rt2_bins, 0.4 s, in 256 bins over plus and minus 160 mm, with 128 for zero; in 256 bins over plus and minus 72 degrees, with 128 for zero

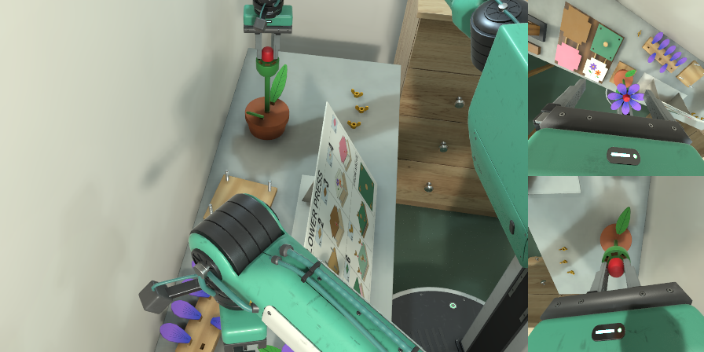R 462 -560 259, 0 0 -100, 99 -14 0, 29. L 600 242 463, 0 0 -100, 0 -100 0, 110. Base. Camera 614 553 1143, -8 -63 -77, -99 13 0

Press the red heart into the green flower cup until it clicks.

0 128 128 124 128 128 128 255 128 128 128 128 128 128 0 128 128 128
